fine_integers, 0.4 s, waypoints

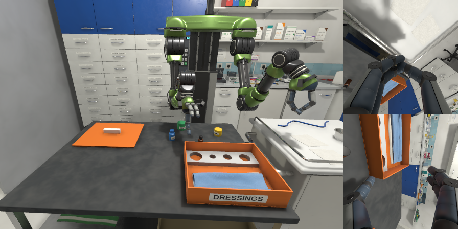R 603 -135 1020, 89 12 -44, 43 9 90, 114, tips 0 -66 145, 12 65 147, -12 65 147. L 589 311 1082, 22 3 -98, 75 64 19, 0, tips 0 0 140, 12 0 144, -12 4 142. Base. Camera 1203 -208 1318, -92 -2 -39, -3 100 1
60324,-13513,102035,14184,16741,10089,11396,0,-6619,14519,1151,6478,14711,-1151,6496,14697,58870,31111,108226,12491,26742,1850,0,0,14,13988,1151,-10,14402,-1151,423,14247,0,0,0

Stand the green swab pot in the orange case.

55519,-14024,102148,21556,12005,12787,11446,0,-6683,14565,1151,6474,14709,-1151,6504,14690,58941,31089,108216,12497,26744,1860,0,0,739,14262,1152,-719,14721,-1152,-627,14693,-2,-71,-3
